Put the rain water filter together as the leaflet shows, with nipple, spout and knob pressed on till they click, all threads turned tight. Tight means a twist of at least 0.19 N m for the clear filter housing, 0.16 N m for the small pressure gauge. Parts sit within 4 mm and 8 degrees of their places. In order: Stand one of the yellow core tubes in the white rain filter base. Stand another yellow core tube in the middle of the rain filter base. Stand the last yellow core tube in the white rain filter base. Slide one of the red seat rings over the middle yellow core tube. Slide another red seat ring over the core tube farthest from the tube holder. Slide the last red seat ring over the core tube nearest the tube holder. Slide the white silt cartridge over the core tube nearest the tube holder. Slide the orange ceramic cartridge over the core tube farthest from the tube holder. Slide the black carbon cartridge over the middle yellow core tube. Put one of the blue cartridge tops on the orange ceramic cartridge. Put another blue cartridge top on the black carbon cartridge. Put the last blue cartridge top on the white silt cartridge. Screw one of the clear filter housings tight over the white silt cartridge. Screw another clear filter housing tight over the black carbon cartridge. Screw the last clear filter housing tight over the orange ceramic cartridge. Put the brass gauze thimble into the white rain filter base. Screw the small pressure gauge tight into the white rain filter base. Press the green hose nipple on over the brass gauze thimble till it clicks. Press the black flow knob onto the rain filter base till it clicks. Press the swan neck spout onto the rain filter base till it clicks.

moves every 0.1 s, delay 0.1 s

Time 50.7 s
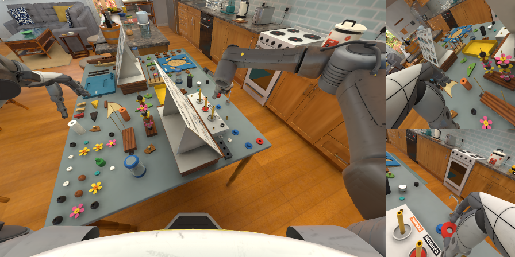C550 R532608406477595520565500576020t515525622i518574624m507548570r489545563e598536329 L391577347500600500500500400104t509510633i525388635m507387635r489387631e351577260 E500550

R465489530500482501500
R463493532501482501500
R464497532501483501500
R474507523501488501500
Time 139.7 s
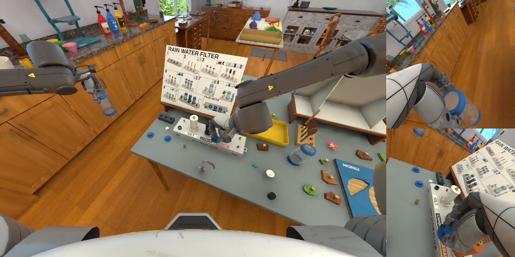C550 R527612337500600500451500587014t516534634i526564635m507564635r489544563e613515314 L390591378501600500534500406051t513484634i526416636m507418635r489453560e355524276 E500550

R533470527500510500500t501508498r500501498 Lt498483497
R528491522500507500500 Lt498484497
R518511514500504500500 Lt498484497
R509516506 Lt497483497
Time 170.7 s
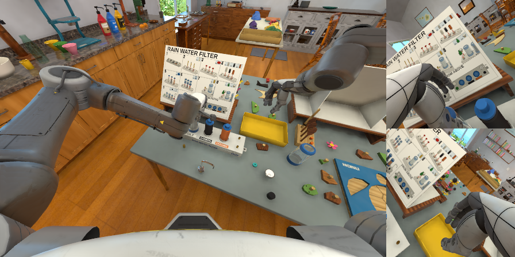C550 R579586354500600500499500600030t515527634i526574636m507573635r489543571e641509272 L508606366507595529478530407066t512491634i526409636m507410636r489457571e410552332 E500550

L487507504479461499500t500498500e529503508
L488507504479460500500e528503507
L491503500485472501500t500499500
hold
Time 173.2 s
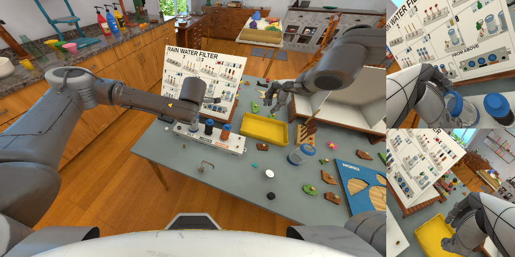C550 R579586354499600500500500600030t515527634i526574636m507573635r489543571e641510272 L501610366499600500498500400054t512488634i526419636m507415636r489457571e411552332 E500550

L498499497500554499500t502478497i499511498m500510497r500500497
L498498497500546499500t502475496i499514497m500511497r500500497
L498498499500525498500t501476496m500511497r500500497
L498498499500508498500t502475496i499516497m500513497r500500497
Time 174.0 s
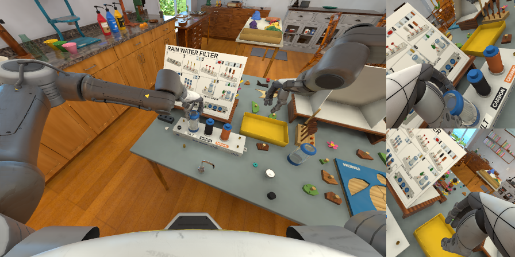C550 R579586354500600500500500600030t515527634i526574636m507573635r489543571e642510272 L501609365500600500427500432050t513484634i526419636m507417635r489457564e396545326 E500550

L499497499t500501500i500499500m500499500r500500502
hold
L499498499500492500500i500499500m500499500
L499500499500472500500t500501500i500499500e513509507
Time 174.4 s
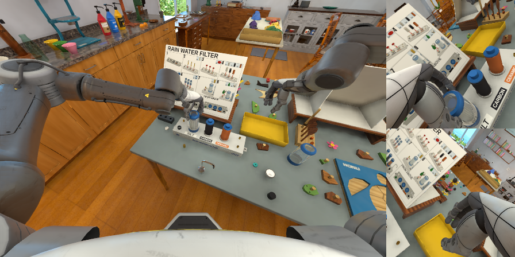C550 R579586354500600500499500600030t515527634i526574636m507573635r489543571e642510272 L501609365500600500427500431054t512487634i526417636m507415636r489457566e396545326 E500550

L500501500500455500500t499504500i500496500m500496500
L501500501500447500500i499492499m500495499r500500502
L501499501500446501500t500501500r500500504
L500499500500446501500t500499500i499497500m500499500r500500504e551508516
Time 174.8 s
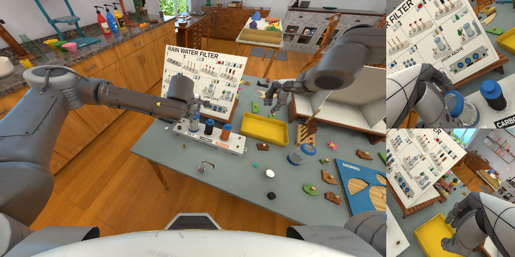C550 R579586354500600500500500600030t515527634i526574636m507573635r489543571e642510272 L501609366501600499484499401063t512490634i526411635m507411635r489457567e405550330 E500550

L499499500501446501500e553499514
L499499500501446502500t500499500i500501500e554476512
L499499500500454502500r500500501e547465509
L499498499500475502500
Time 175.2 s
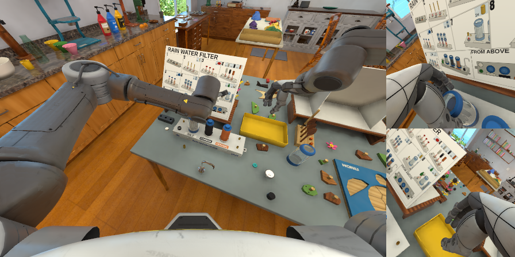C550 R579587354500600500500500600030t515527634i526574636m507573635r489543571e641510272 L501611367501600500559499419062t512489634i525410635m507410636r489457571e425550336 E500550

L498498499500492501500e510490501
L498498499
hold
Lt500497500i500503500m500503500
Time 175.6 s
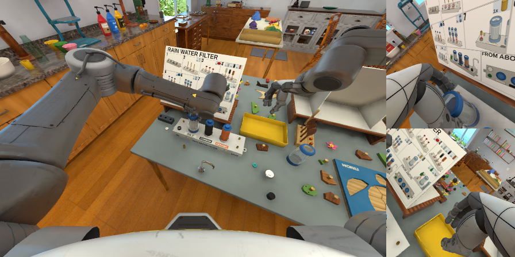C550 R579587354500600500500500600030t515527634i526574636m507573635r489543571e641510273 L501610367500600500570500428062t512488634i525410635m507410636r489457571e432543337 E500550

L500500499t501495500i500505500m500505500e504498500
Li500505500m500505500e503494500
Lt501496500i500505500m500505500
Lt500501500i500505500m500501500
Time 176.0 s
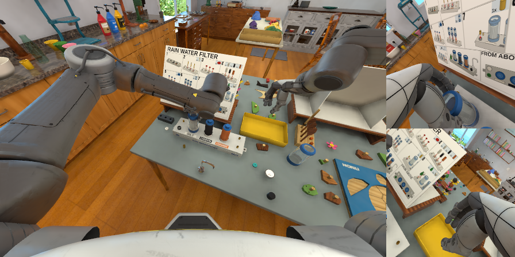C550 R579587354500600500500500600030t515527634i526574636m507573635r489543571e641510272 L501610367500600500569500428054t513485634i525415635m507415636r489457571e432541337 E500550

Li500505500
L499499499500507500500t500499500i501500500m500501499e497492499
L500499498500525500500t501490499i500502500m500505499r500500499
L500498497500540500500t502480497i499507499m500509498r500500497
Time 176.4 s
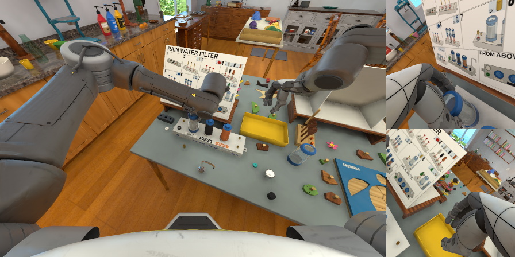C550 R579586354500600500499500600030t515527634i526574636m507573635r489543571e641509272 L501609367500600500563500422053t513486634i526418635m507415635r489457571e432538336 E500550

L498498497500545499500t502474495i498512498m500513497
L497499497500546499500t502476496i499511498r500500497
L497499498500547499500t502475495i499513497m500515496r500500497
L497499498500548500500t501475495r500500497e457496487
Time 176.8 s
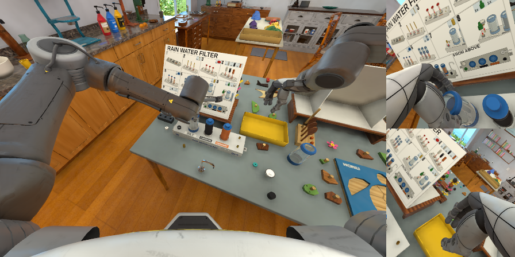C550 R579585354500600500499500600030t515527634i526574636m507573635r489543571e641509272 L502609366500600500503500400049t513483634i525419635m505416635r489457568e417536334 E500550

L496499498500548499500t501475495i499511498r500500497
L495499499500548499500t501475495m501514497r500499497e467490486
L495499499500548499500t501475495r500499497e477484488
L496499499500541498500t501475495i499512498r500499497e489480492
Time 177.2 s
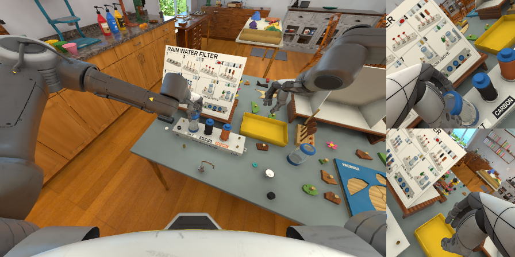C550 R579586354500600500499500600030t515527634i526574636m507573635r489543571e641510273 L501610365499600500439499420049t513483634i525419635m505416635r489456564e403534329 E500550

L496499501500523498500t501475495r500499498e497485496
L499499500500509499500t500476495i499514497m502514496e500494499
Lt500475495r500498499
Lt500475495
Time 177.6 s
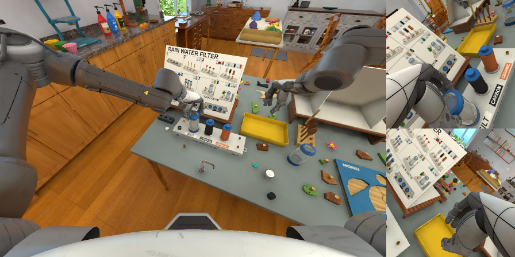C550 R579586354500600500500500600030t515527634i526574636m507573635r489543571e642510272 L501610365500600500420500439050t513483634i526418635m505417636r489455561e400529326 E500550

Lt500485498i499508499m501508498r500500499
L499498499t500497500i500501500m500501500r500501501
Lt500501500i500499500m500499500
Li500499500
Li500499500m500499500
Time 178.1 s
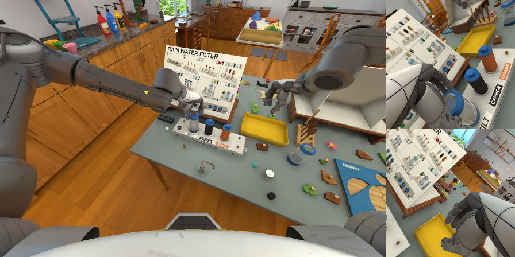C550 R579586354500600500500500600030t515527634i526574636m507573635r489543571e642510272 L501610365500600500420500440053t513486634i526417635m505415636r489454561e400529326 E500550

Lt500500499i500499500
L499495499t500503500i500496500m500496500
L498484498t499504500i500494500m501495500r500502504
L494472497r500501506
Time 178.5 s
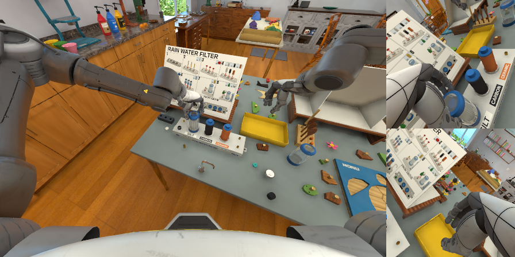C550 R579586354500600500499500600030t515527634i526574636m507573635r489543571e642510272 L501608365500600500419500441058t512488634i525414636m505413636r489455562e400528326 E500550

L485461495500499500500t500500501m501499499r500501506
L478453492500497500500t500499500m501500499r500501505
L475450491500496500500r500501504e483460475
L475450492499497500500t500499500
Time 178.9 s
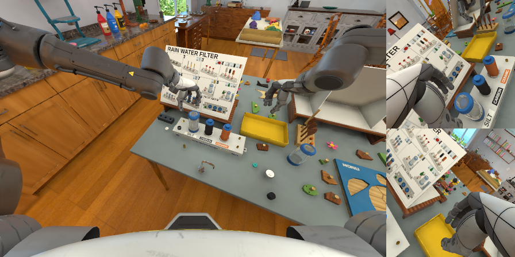C550 R579586354500600500499500600030t515527634i526574636m507573635r489543571e642510272 L494591363500600501421501439062t512489634i526410635m506410635r489457569e395516320 E500550

L475451493499497500500
L475451492500496501500
L474451492500496501500
L473451491499496501500e485476470
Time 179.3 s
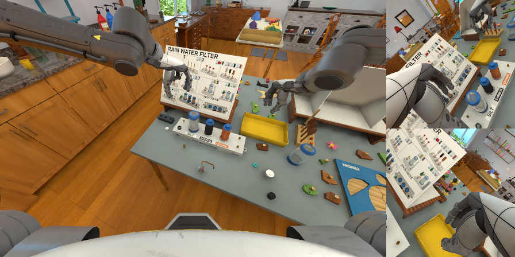C550 R579586354500600500499500600030t515527634i526574636m507573635r489543571e642510272 L484570361500600501424501435062t512488634i526410635m506410635r489457571e387501307 E500550

L472452491499496500500e485480470
L470454490500496500500e483485469
L465458489500497501500
L463465489499497501500
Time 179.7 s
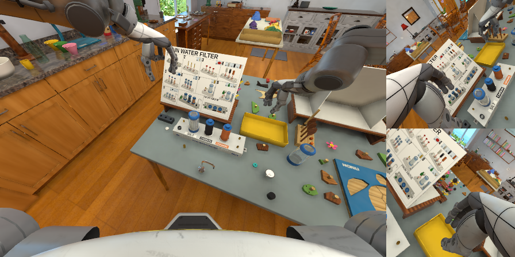C550 R579586354500600500499500600030t515527634i526574636m507573635r489543571e642510272 L472551357501600501428501431061t512488634i526410635m506410635r489457571e379493293 E500550

L464478490
L471490492
L484497495500499501500
hold
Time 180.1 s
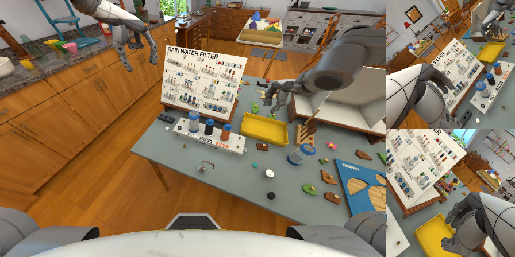C550 R579586354500600500499500600030t515527634i526574636m507573635r489543571e642510273 L459543354501600500429501429061t512488634i526410635m506410635r489457571e371494282 E500550

hold
hold
hold
hold
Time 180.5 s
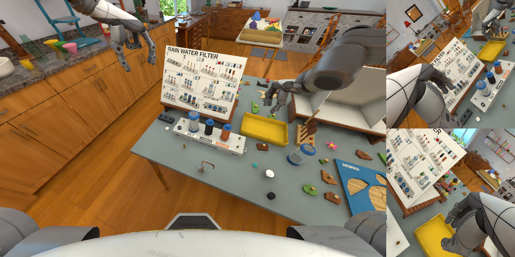C550 R579586354500600500500500600030t515527634i526574636m507573635r489543571e642510273 L459543353500600500430500429061t512488634i526410635m506410635r489457571e370494281 E500550

L499499498
L499499498
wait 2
B500499500
B500494498
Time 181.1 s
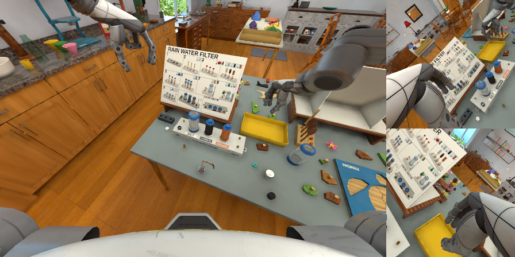C550 R579586354500600500500500600030t515527634i526574636m507573635r489543571e642510273 L459543353500600500430500429061t512488634i526410635m506410635r489457571e370494281 E500550

B500486494
B500478490
B499470487
B499462484
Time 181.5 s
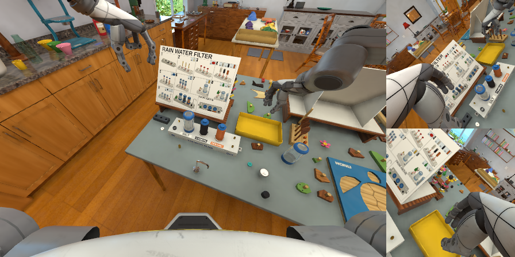C550 R579586354500600500500500600030t515527634i526574636m507573635r489543571e641510273 L459543353500600500430500429061t512488634i526410635m506410635r489457571e369494281 E500550

B499455481
B499450478
B498444475
B498440473
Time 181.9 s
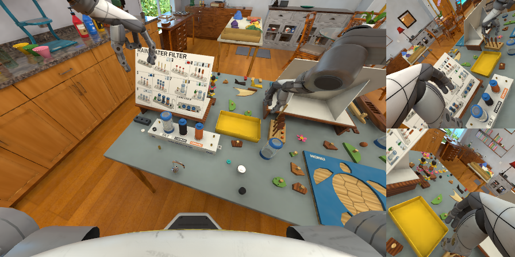C550 R579586354500600500500500600030t515527634i526574636m507573635r489543571e639510274 L459543353500600500430500429061t512488634i526410635m506410635r489457571e367494280 E500550

B498436472
B498432471
B498430470
L501499498 B498429469
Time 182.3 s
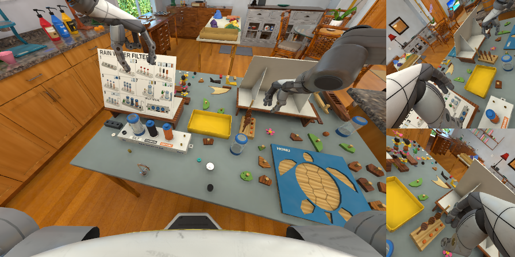C550 R579586354500600500500500600030t515527634i526574636m507573635r489543571e638510274 L459543353500600500430500429061t512488634i526410635m506410635r489457571e366494279 E500550

B498429469
B498431470
B498432470
B498435471
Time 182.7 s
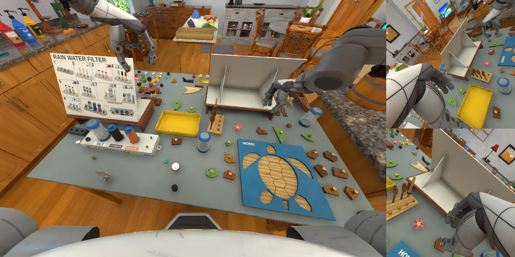C550 R579586354500600500499500600030t515527634i526574636m507573635r489543571e637510274 L458543353500600500430500429061t512488634i526410635m506410635r489457571e365494279 E500550

B498439473
B498444476
B499449478
B499454480
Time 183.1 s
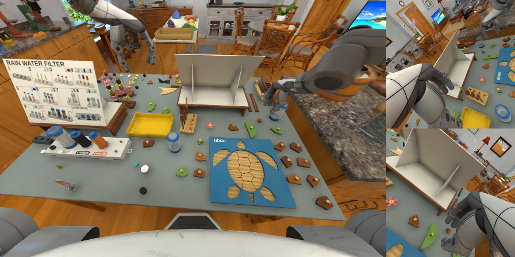C550 R579587354499600500500500600030t515527634i526574636m507573635r489543571e638510273 L458542353500600500430500429061t512488634i526410635m506410635r489457571e366494280 E500550

B499461483
B499469486
B500477490
B500485494
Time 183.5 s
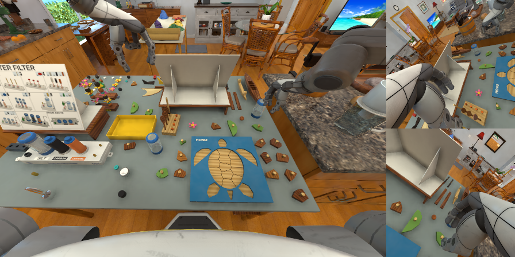C550 R578587354499600500500500600030t515527634i526574636m507573635r489543571e639510273 L458542353499600500430500429061t512488634i526410635m506410635r489457571e367494280 E500550

B500493497
hold
hold
hold
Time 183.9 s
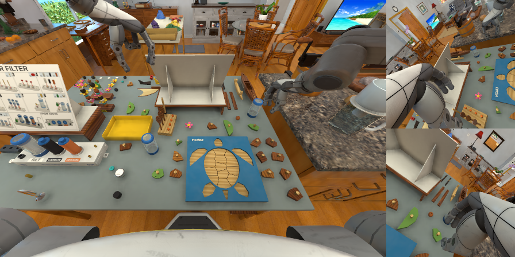C550 R579586354500600500499500600030t515527634i526574636m507573635r489543571e642510273 L458543353500600500430500429061t512488634i526410635m506410635r489457571e370494281 E500550

hold
hold
hold
hold
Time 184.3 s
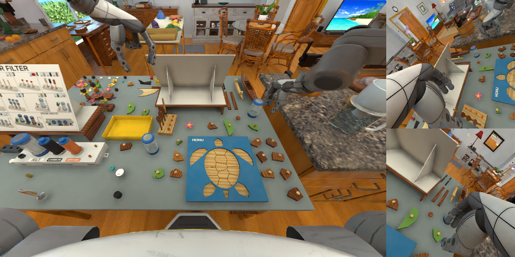C550 R579586354500600500499500600030t515527634i526574636m507573635r489543571e642510273 L459543353500600500430500429061t512488634i526410635m506410635r489457571e370494281 E500550

hold
R504498510t500497500i500503500m500503500
R511497523t499494500i500506500m500507500
R516499534t499491500i500509500m500510500
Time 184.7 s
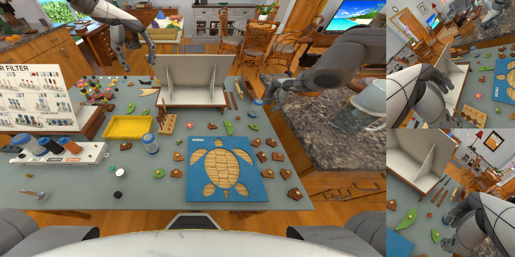C550 R581586357500600500500500600033t515526634i526575636m507575635r489543571e642510273 L459542353500600500430500429061t512488634i526410635m506410635r489457571e370494281 E500550

R519503541t498490500i500510500m500511500
R520508543t498489500i500511500m500510500
R520511543t498490500i500510500m500509500
R520514542m500506500e488509529
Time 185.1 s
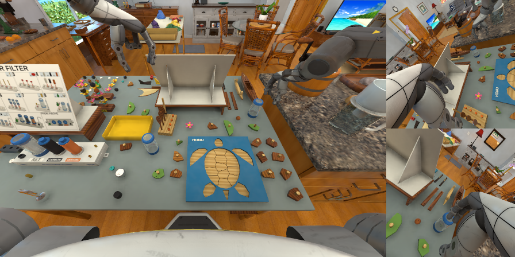C550 R589588375500600499499501600059t512513634i526588636m507588635r489543571e639512281 L459543353500600500430500429061t512488634i526410635m506410635r489457571e370494281 E500550

R519517541
R519519540
R518521538
R511521529
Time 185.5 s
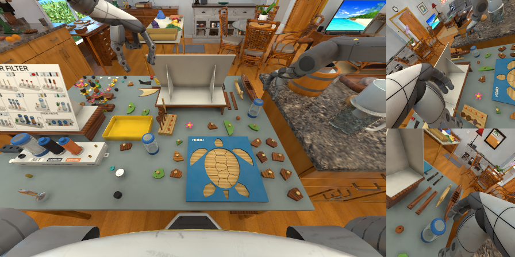C550 R597596393499600499499501600068t512509634i526593636m507593635r489543571e635517292 L459543353500600500430500429061t512488634i526410635m506410635r489457571e370494281 E500550

R504520519
R500512508501500499500
hold
hold
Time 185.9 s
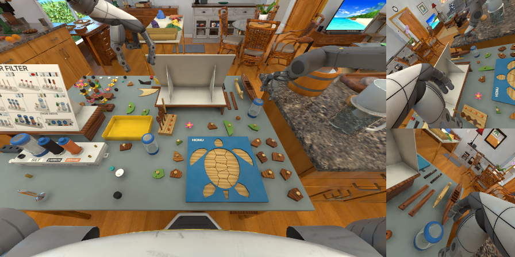C550 R599603400500600500499500600068t512509634i526593636m507593635r489543571e631523299 L459543353500600500430500429061t512488634i526410635m506410635r489457571e370494280 E500550

hold
R496508503
R493517507
R492522507
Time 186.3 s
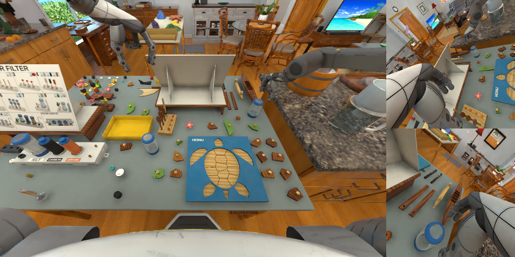C550 R598605401500600500499500600068t512509634i526593636m507593635r489543571e631524300 L459542353500600500430500429061t512488634i526410635m506410635r489457571e370494281 E500550

R493523506500501500500
R495522502e492511512
R498520499e494509509
R499515499e496508506
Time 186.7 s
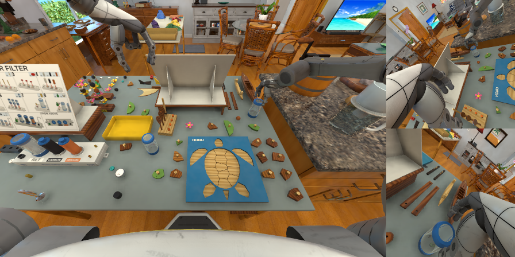C550 R596616403500600500500500600068t512509634i526593636m507593635r489543571e628528305 L459543353500600500430500429061t512488634i526410635m506410635r489457571e370494281 E500550

R500511499e497508505
R500506499e498506503
Re498502502
hold
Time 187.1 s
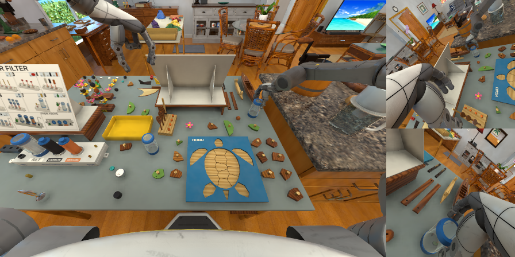C550 R596620404500600500500500600068t512509634i526593636m507593635r489543571e627531307 L458543353500600500430500429061t512488634i526410635m506410635r489457571e370494281 E500550

hold
Rt500502500i500499500m500498500
Rt501506500i500496500m500495500
R499500499m500495500
Rt501504500i500496500m500495500
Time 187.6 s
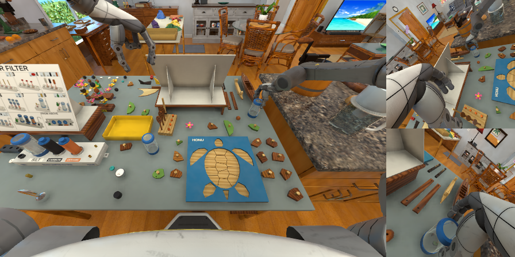C550 R596620404500600500500500600064t512511634i526591636m507591635r489543571e627530307 L459543353500600500430500429061t512488634i526410635m506410635r489457571e370494281 E500550

Rt501504500i500495500m500495500
Rm500495500
Rt500499500i500495500m500495500
Ri500495500m500500499
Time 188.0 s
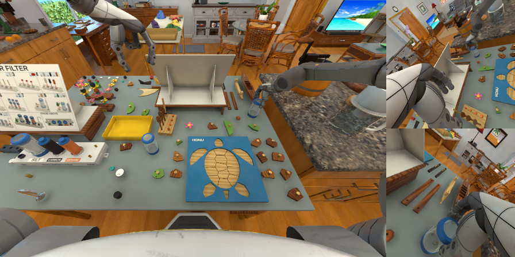C550 R596620404500600500500500600054t513515634i526586636m507585635r489543571e627531307 L459543353500600500430500429061t512488634i526410635m506410635r489457571e370494281 E500550

Ri500494500m500501500
R499497498t500504500i500499500m500498500
R498488495t501511499i499497499m500494499r500500498
R497476491t501517498i499494498m500492498r500500497
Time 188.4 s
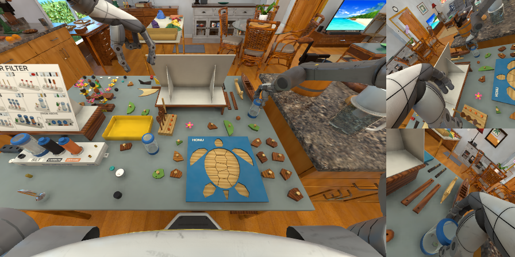C550 R596620404500600500500500600054t512513634i526582636m507584635r489543571e627530307 L459543353500600500430500429061t512488634i526410635m506410635r489457571e370494281 E500550

R493465482t501517497i499492498m500492498r500500497
R489459473t501517498i499491499r500500497
R488456469t501517498m500491498r500500497
R487456468t501517498r500500497
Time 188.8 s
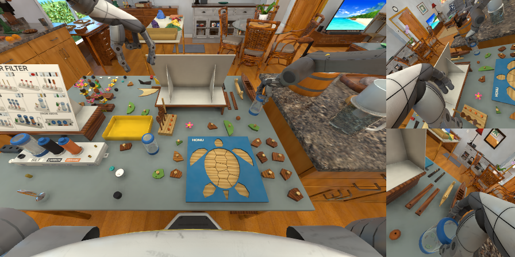C550 R593607397500600501500499600051t513515634i526583635m507583635r489543568e630522300 L459543353500600500430500429061t512488634i526410635m506410635r489457571e370494280 E500550

R487457468t501517498r500501497
R487458467t501517498r500501497e507479476
R486459466t501517498r500501497e507481476
R485461463t501517498r500501497e507485476
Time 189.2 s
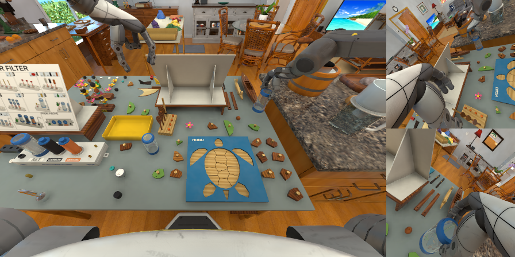C550 R588589384500600501500499600051t513515634i525582636m507582635r489544564e635512289 L459542353500600500430500429061t512488634i526410635m506410635r489457571e370494281 E500550

R484465460t501517498e507488476
R484472458t501517498r500501499e508491476
R485482461t501517498m500492499r500502499e506494481
R487492468t501517498e504497488
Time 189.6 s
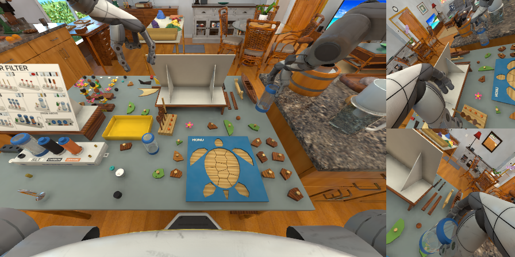C550 R582575367500600501500499600051t513515634i525582636m507582635r489545561e639507277 L459542353500600500430500429061t512488634i526410635m506410635r489457571e370494281 E500550

R492498481t501517498e502499495
Rt501517498e500499500
Rt501517498
Rt501517498
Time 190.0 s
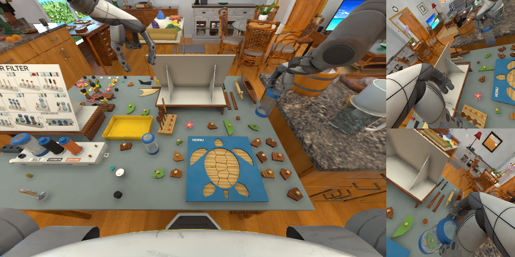C550 R579573359500600500500500600051t513515634i525582636m507582636r489547560e640506273 L459543353500600500430500429061t512488634i526410635m506410635r489457571e370494281 E500550

Rt501517498
Rt501517498 B499504502
Rt500517498 B497512506
Rt500517498m499492498 B494522511
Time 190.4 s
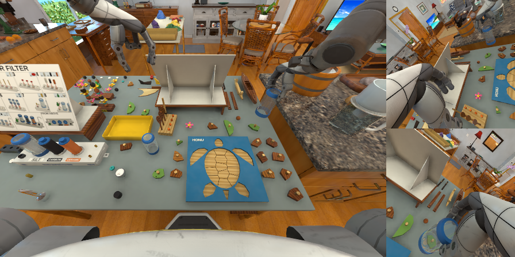C550 R578574359500600500500500600051t513515634i525582636m507582636r489547560e639506273 L458542353500600500430500429061t512488634i526410635m506410635r489457571e369494281 E500550

Rt500517498 B491530515
Rt500517498 B489538519
Rt500517498 B487545523
Rt500517498 B485552526
